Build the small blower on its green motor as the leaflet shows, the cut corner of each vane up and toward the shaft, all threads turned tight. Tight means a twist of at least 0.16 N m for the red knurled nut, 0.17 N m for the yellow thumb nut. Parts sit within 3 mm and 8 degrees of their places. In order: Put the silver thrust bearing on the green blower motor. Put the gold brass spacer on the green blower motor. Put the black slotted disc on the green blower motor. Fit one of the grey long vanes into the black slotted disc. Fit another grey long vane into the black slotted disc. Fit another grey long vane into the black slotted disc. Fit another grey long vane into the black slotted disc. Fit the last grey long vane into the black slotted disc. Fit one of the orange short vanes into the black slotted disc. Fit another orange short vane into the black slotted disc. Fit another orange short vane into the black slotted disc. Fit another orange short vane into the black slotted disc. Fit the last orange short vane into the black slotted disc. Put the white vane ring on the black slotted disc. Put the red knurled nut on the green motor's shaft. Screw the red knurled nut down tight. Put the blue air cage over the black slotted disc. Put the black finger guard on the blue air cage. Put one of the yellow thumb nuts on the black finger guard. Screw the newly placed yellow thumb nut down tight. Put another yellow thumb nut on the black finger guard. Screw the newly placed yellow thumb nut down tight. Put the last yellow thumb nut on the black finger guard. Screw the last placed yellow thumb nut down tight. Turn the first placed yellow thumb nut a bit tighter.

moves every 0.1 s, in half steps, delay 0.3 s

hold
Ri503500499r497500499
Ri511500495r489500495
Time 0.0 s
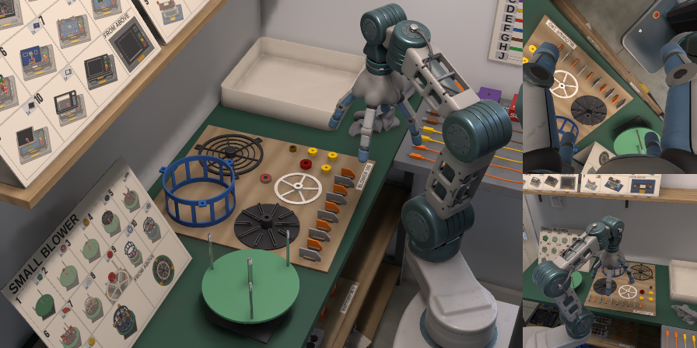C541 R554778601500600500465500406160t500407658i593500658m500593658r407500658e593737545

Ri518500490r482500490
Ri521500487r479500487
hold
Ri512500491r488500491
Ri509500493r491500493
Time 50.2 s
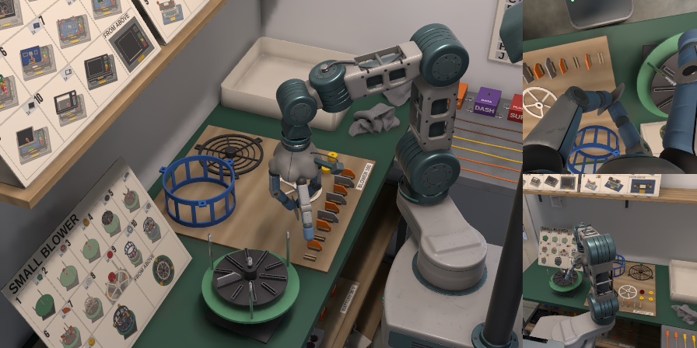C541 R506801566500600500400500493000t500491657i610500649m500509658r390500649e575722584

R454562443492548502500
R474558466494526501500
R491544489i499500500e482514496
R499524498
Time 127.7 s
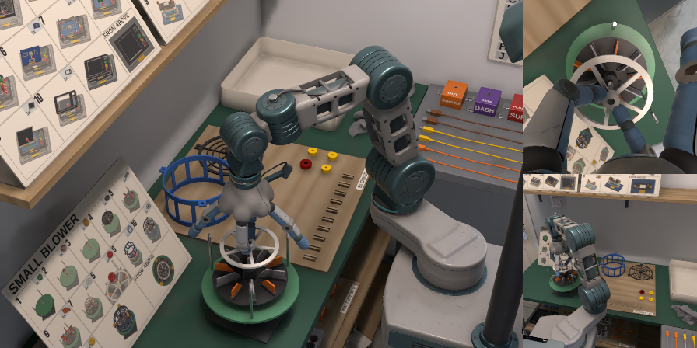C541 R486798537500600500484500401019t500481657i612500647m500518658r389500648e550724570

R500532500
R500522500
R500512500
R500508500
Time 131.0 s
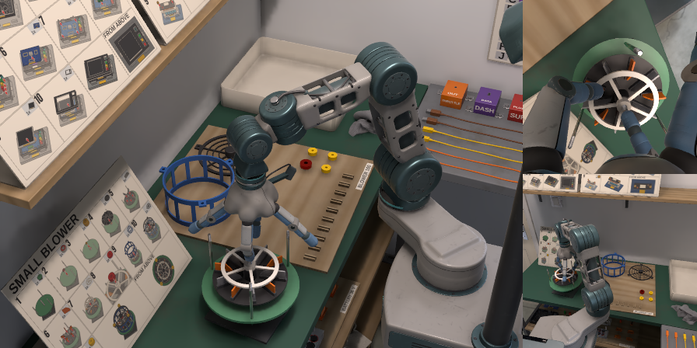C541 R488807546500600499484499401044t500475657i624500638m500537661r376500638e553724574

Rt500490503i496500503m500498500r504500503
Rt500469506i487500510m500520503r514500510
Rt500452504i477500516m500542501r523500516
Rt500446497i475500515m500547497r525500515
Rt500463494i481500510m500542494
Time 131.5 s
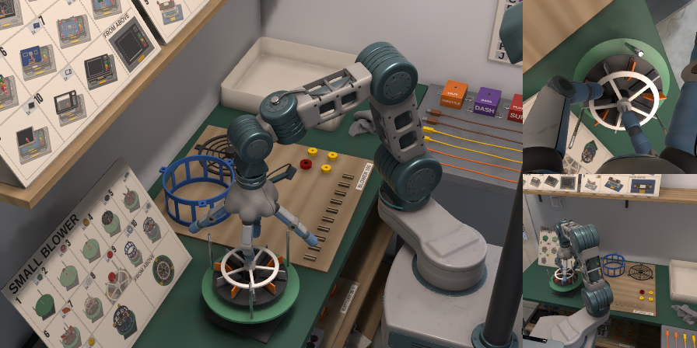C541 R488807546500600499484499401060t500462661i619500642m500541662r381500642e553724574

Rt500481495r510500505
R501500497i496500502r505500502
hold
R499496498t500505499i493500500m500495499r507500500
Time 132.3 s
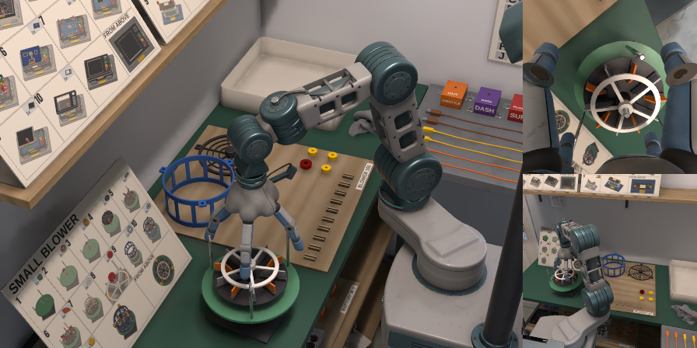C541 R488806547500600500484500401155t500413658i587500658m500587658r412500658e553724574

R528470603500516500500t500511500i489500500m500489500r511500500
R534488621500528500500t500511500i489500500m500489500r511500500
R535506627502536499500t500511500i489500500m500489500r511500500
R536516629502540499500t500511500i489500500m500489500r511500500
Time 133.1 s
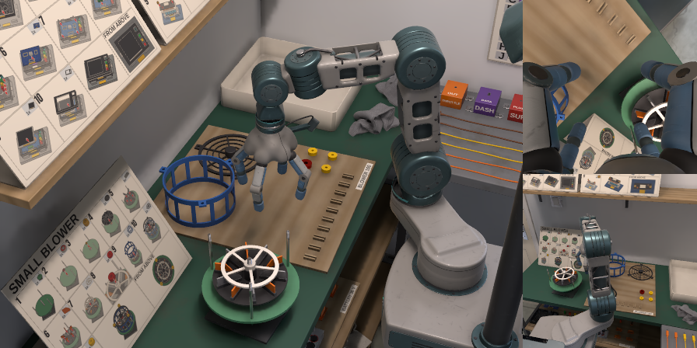C541 R499799585499600500455499411103t500441658i562500658m500563658r438500658e571722586

R534544621502542499500t500513500i488500500m500488500r512500500e501510534
R534544621502542499500t500513500i487500500m500487500r513500500e497512540
R534542623503542501500t500512500i487500500m500487500r513500500
R532544622503540501500t500506500i487500500m500487500r513500500
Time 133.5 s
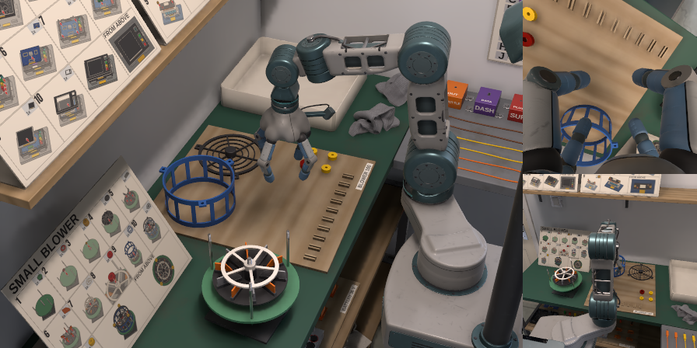C541 R507807612500600499430499428074t500456658i548500658m500549658r452500658e573723592

R531552616503532501500t500504499i495500499m500495499r505500499
R529560610503522501500t500510496i487500495m500487495r513500495
R522576588503512501500t500503499i495500498m500495498r505500498
R514586561t500505498i490500497m500490497r510500497
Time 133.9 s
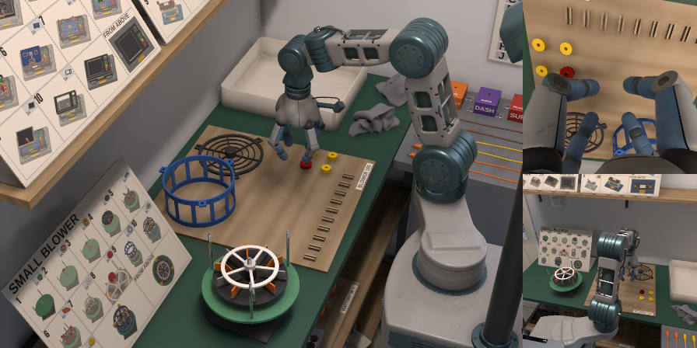C541 R515819641500600499411500454045t500469658i533500658m500533658r467500658e570727603

R505576529t500495502i503500502m500502502r497500502
R502554508
R499528498
hold
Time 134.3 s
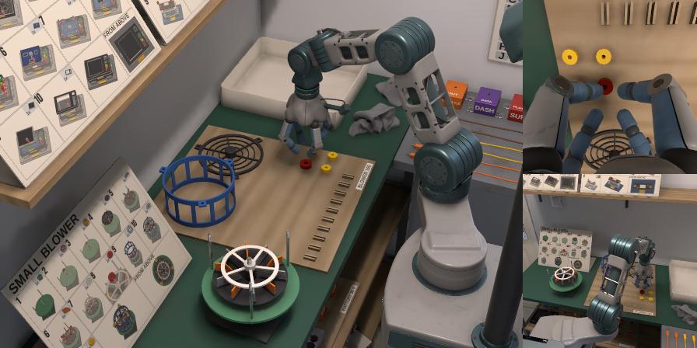C541 R519833654500600499409500459031t500475655i525500655m500525655r475500655e565733613

hold
R499498498500500500500
hold
R498500501
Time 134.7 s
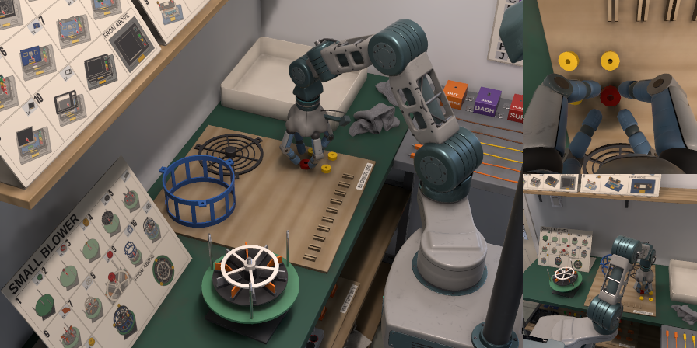C541 R519839655500600500409500459040t500470657i529500657m500529657r471500657e564734614

R498502501
R500510500
R499518498
R497522499
R498522501500498500500
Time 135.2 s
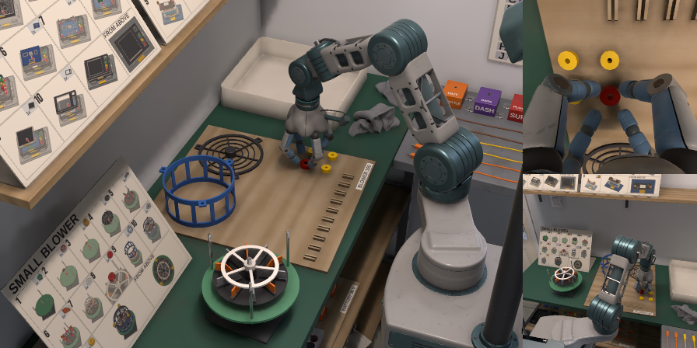C541 R519839655500600500409500459040t500470657i529500657m500529657r471500657e563735614

R500514500
R500504500t500505500i496500500m500496500r504500500
hold
Rt500505500i496500500m500496500r504500500
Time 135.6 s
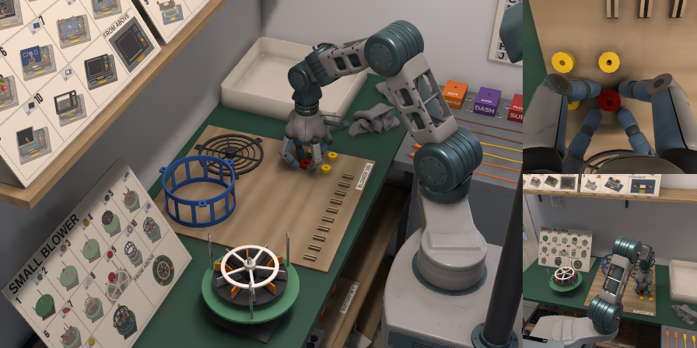C541 R519844655500600500409500458040t500470657i529500657m500529657r471500657e562736615

Rt500505500i496500500m500496500r504500500
Rt500505500i496500500m500496500r504500500
Rt500499500i496500500m500501500r504500500
Rt500502499i498500499m500497499r502500499
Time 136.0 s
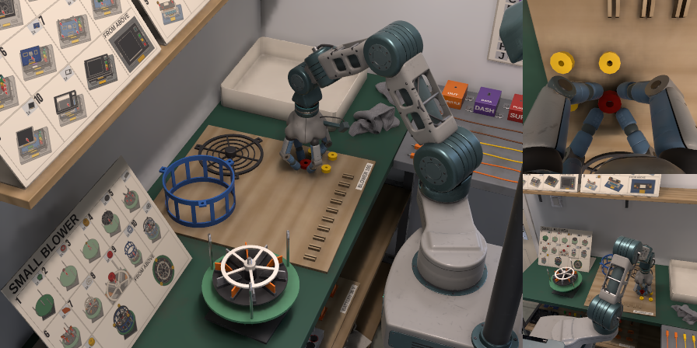C541 R519844655500600500409500458029t500477658i524500657m500525658r476500658e562736615

Rt500506497i494500497m500492497r507500497
R500498500t500508497i492500496m500490496r509500496
R499484498
R498466492
R491446468
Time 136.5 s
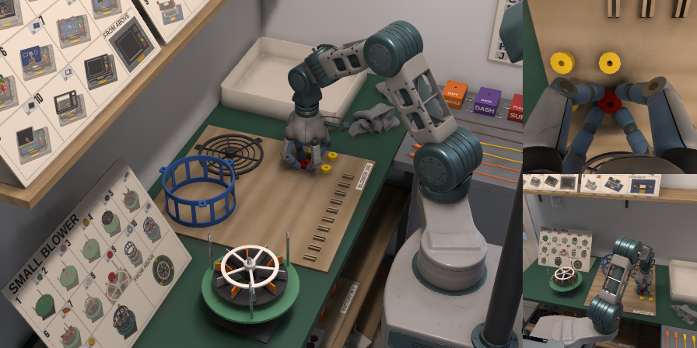C541 R519844655500600500409500458028t500477657i523500657m500524657r476500657e562736615

R483432441500496500500
R476428417500478500500
R475432402499458498500e529474445
R473438394499438498500
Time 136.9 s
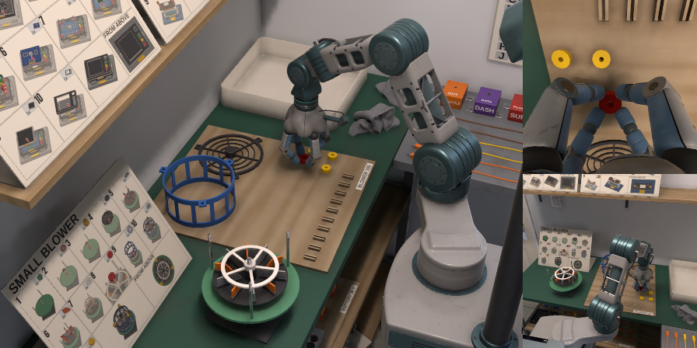C541 R517833648499600500409500457028t500478657i523500657m500524657r476500657e565731609

R471442390497422499500
R469448387497414499500
R468452385499414498500
R469456384499414498500
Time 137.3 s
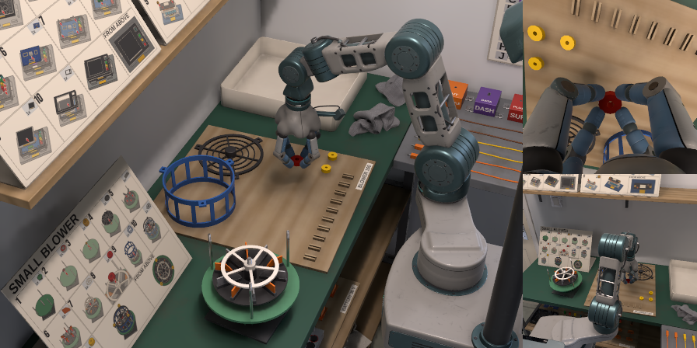C541 R510818623500600500441500419028t500478657i523500657m500524657r476500657e571726597

R468460382497414499500
R467464383497414499500
R467466383500414500500
R467468381500416500500
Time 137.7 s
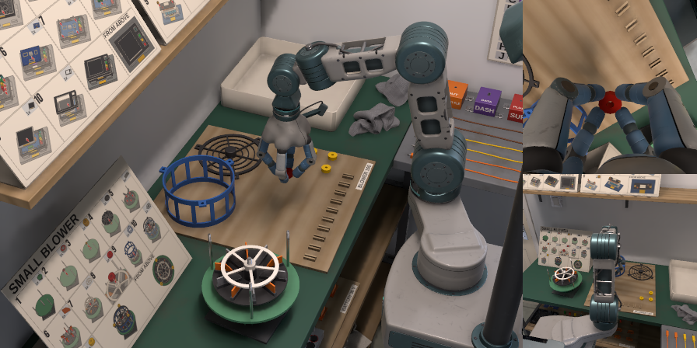C541 R503808598500600500502500400028t500478657i523500657m500524657r476500657e572723590

R467472381499416498500
R467476381497416499500
R466480379497416499500
R466486379500422500500
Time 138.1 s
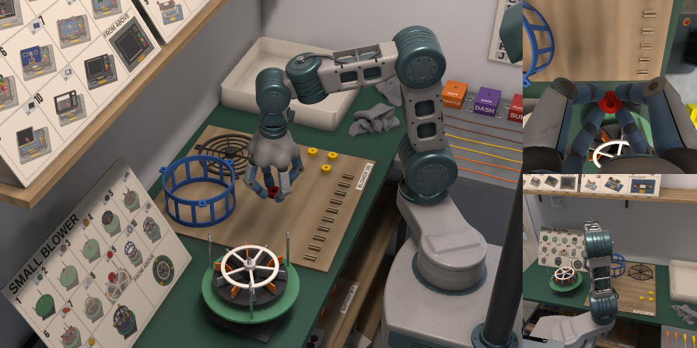C541 R497802576500600501554500416028t500478657i523500657m500524657r476500657e567723584

R467494381500432500500
R472506392498456501500
R476518412498478501500
R486528446
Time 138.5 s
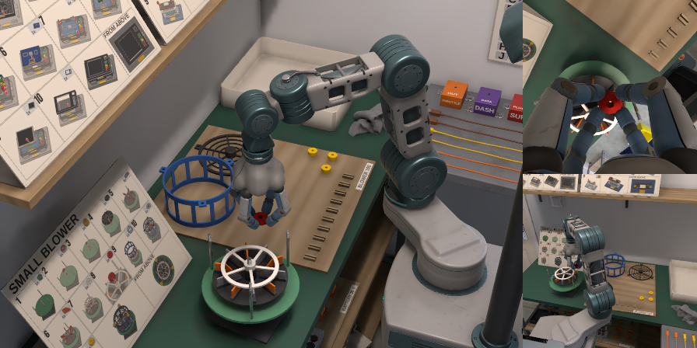C541 R490799550500600501591500460027t500478657i523500657m500524657r476500657e556724576

R493530476
R499520494
hold
hold
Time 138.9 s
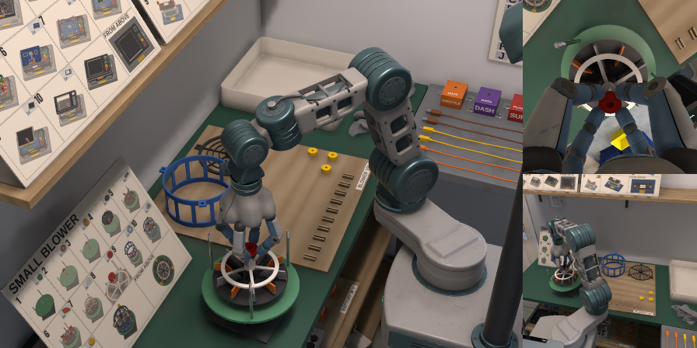C541 R486805537500600500595500469027t500478657i523500657m500524657r476500657e549725570

hold
hold
R498502501
R497504499
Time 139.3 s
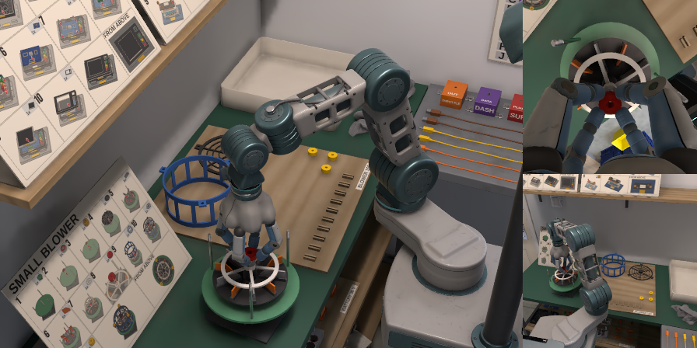C541 R486806537500600500595500469027t500478657i523500657m500524657r476500657e549725570

R497506499
R500506500
R501508502
R500508500
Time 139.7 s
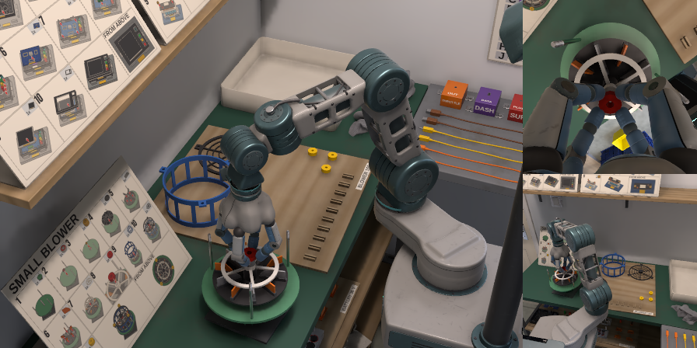C541 R486806537500600500595500469027t500478657i523500657m500524657r476500657e548725570

R500508500
R500508500
hold
Rt500505498i493501497r508501496
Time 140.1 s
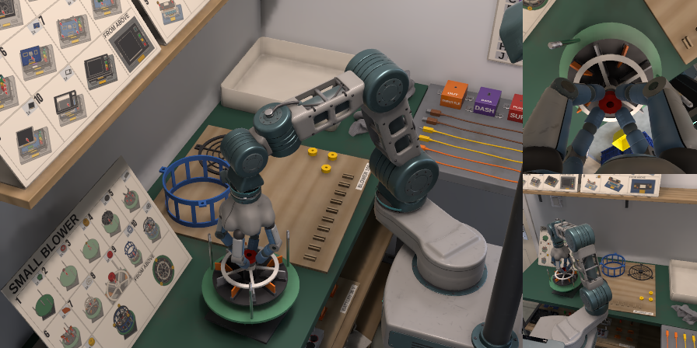C541 R486808537500600500595500469027t500478657i523500657m500524657r477500657e548726569

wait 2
R499502498500544500500t500507498i490501496m500488495r510501496e498508501
R499502498500590500500t500507497i489501495m500487494r511501495
R500500500500610500500i489501495r511501495
R499502498500612500500i489501495r511501495
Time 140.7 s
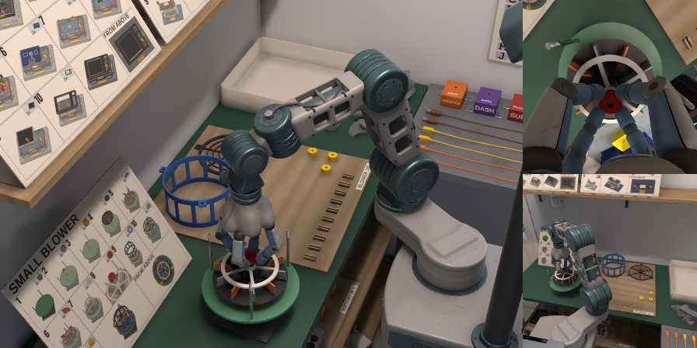C541 R486809537500600500594500465027t500478657i524500657m500524657r477500657e548726570

R499500498500610500500i489501495r511501495
R499500498500610500500i489501496r510501496
R499500498500610500500i489501496m500488495r511501496
R499500498500610500500i489501496r510501496
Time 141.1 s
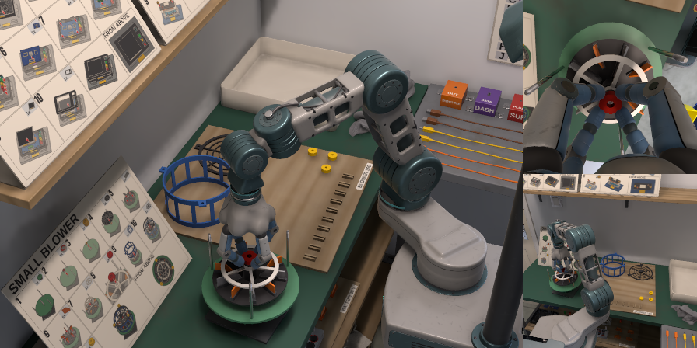C541 R486809537500600500540500408027t500478657i523500657m500524657r477500656e548726570

R499500498500610500500i489501495r511501495
R499500498500612500500
R499500498498612501500
R497500499498610501500
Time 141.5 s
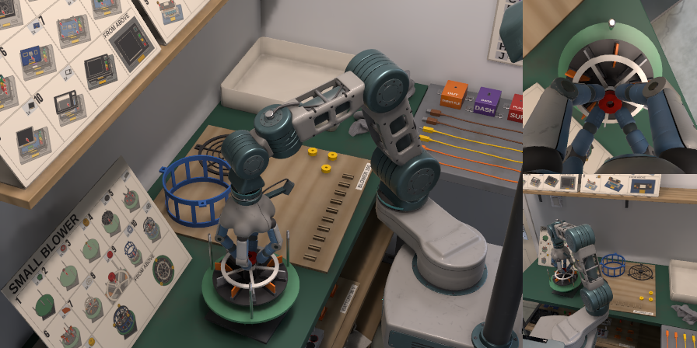C541 R486809537500600500452500413027t500478657i523500657m500524657r477500657e548726569

R497500499500610500500e498508501
R497500499500610500500
R497500499500610500500
R497500499500610500500
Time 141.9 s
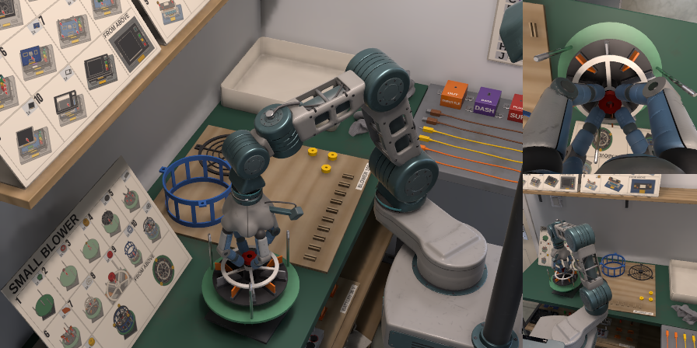C541 R486809537500600500406500466027t500477657i523500657m500524657r477500657e548726569

R497500499500610500500
R498500501499610503500
R498500501501612502500
R500500500500612500500
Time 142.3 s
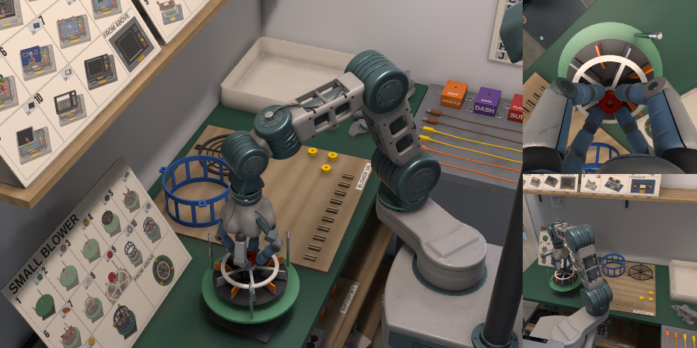C541 R486809537500600500411500546027t500478657i523500657m500524657r477500657e548726569

R500500500500610500500
R500500500500610500500
R500500500500610500500
R500500500500610500500t500505498i492501497m500491496r509501496
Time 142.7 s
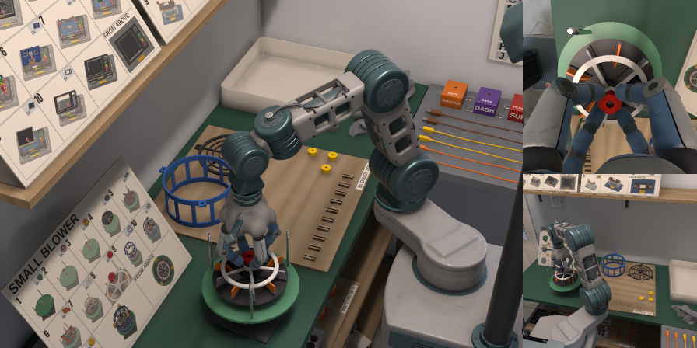C541 R486809537500600500483500599027t500478657i523500657m500524657r477500657e548725569

R500500500500610500500t500502499i497500499m500497499r503500499
R500500500500604500500t500499500i501500500m500501500r499500500
R500500500500566500500t500497500i503500500m500503500r497500500
Rt500495500i505500500m500505500r495500500
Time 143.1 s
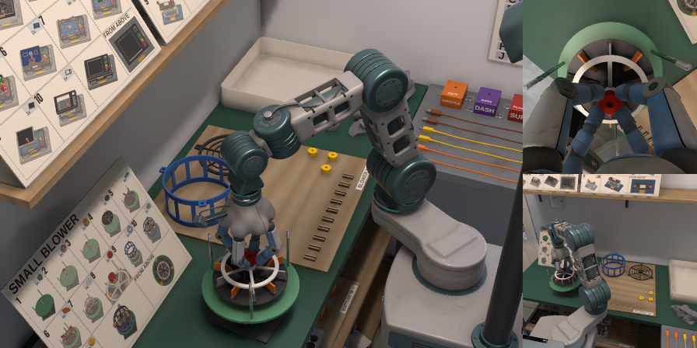C541 R486809537501600500552500585028t500478657i523500657m500524657r477500657e548725569

Rt500493500i507500500m500506500r493500500
Ri505500500m500504500r495500500
hold
R500500500500494500500
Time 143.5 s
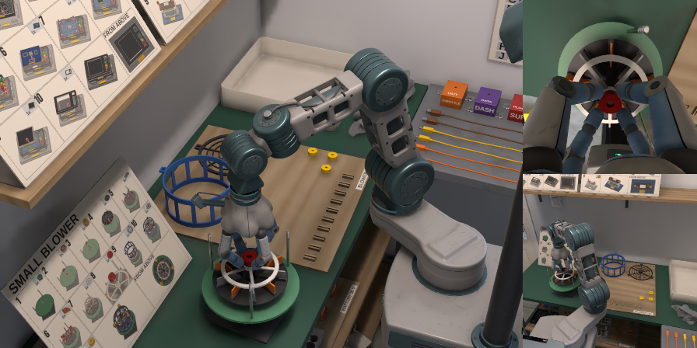C541 R486809537501600500581500559036t500473657i527500657m500528657r473500657e548725569

R501500502500456500500
R501500502500416500500e502506503
R500500500500398500500
R500498500500394500500
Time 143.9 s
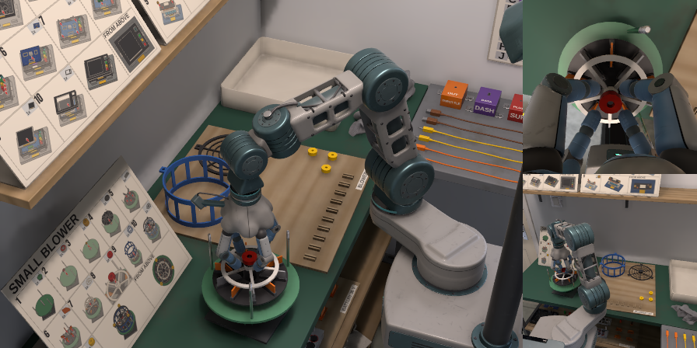C541 R486809537501600500577500563043t500469657i531500657m500531657r469500657e548725569

R499500498500394500500
R500500500498394501500
R500500500498394501500
R501500502500394500500
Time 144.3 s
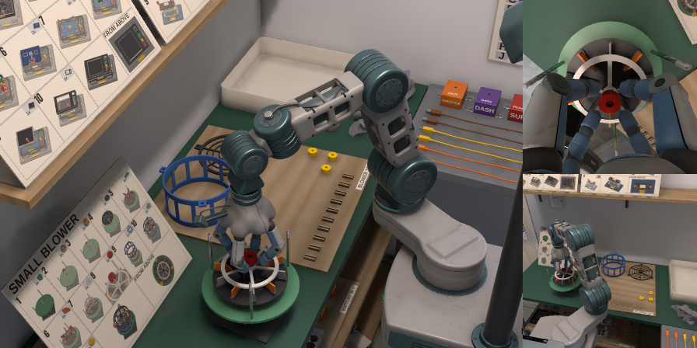C541 R486809537501600500513500599043t500469657i531500657m500531657r469500657e548726569

R500500500500394500500
R500500500500394500500
R500500500500394500500
R500500500500394500500
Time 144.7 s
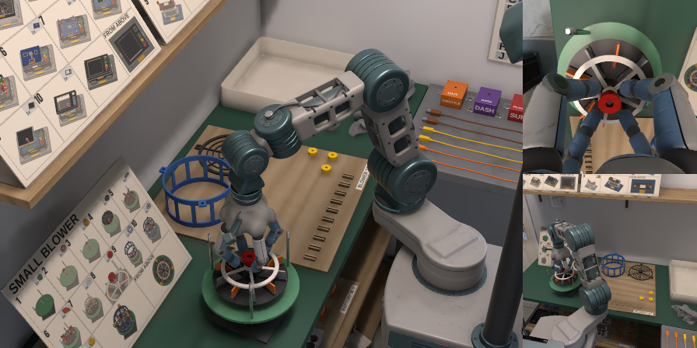C541 R486809537500600500439500579043t500469657i531500657m500531657r469500657e548725569

R500500500500394500500
R500500500500394500500
R500500500500394500500
R500500500500394500500
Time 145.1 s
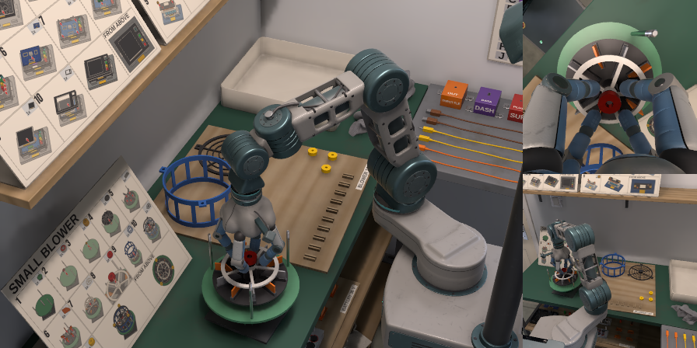C541 R486809537500600500401500512043t500469657i531500657m500531657r469500657e548725569

R500500500500394500500e499508503
R500500500500394500500
R503500501500394500500
R500500500500394500500
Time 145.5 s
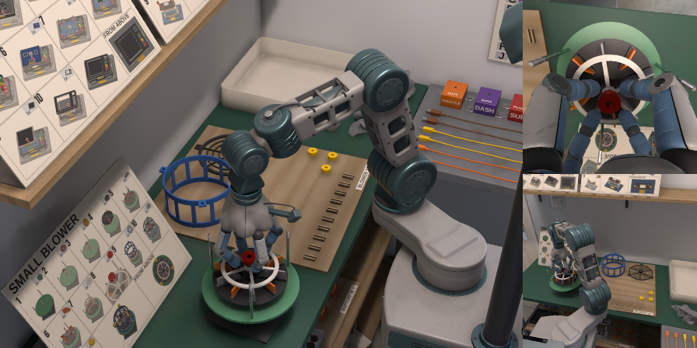C541 R486809537500600499428500430043t500469657i531500657m500531657r469500657e548726570

R500500500500394500500
R500500500500396500500
R500500500500396500500
R500500500500394500500
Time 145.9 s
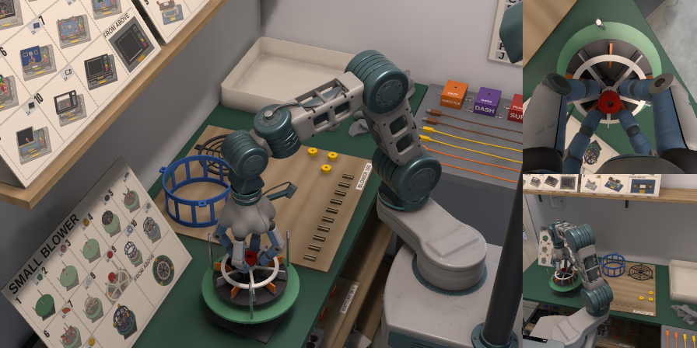C541 R486809537501600499489500401043t500469657i531500657m500531657r469500657e548726570

R500500500498394501500
R500500500498394501500t500505500i496500500m500495500r504500500
R500500500500394500500
R500498500501394502500t500505500i496500500r504500500
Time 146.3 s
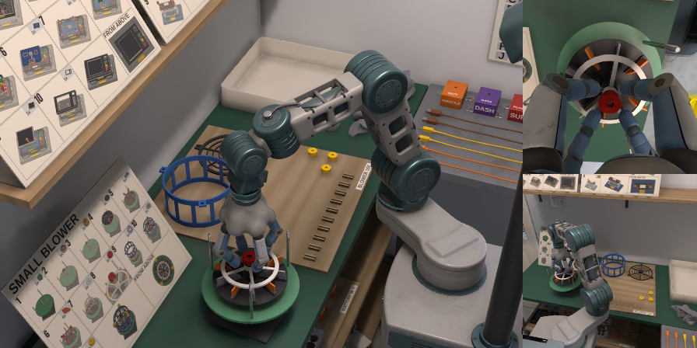C541 R486809537501600499570499429043t500469657i531500657m500531657r469500657e548726570

R500498500501394502500t500505500i496500500m500495500r504500500
R500500500500408500500t500505500i496500500m500495500r504500500
R500500500500480500500t500502500i496500500m500495500r504500500
R500500500500560500500t500499500i496500500m500498500r504500500e502506503
